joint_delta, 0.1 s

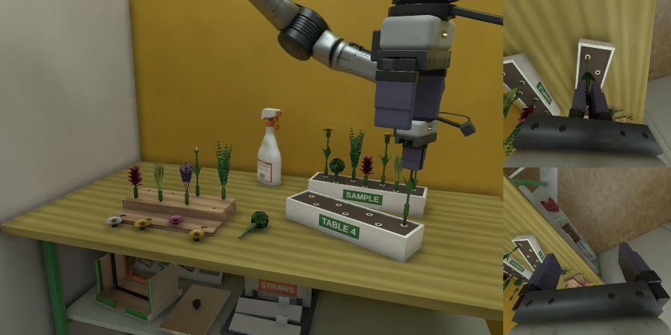R joints 76 -3 -99 50 -96 75 -125, 605 57 387, 0 0 -100, 0 -100 0, 94. L joints 26 43 -35 63 53 -73 -5, 495 483 210, 0 0 -100, -14 -99 0, 9. Torso joints 723. Base. Camera 753 -421 454, -60 74 -28, 78 63 1

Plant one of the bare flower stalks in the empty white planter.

R500501500501500500500500 L500488496478492517494491 B500500500
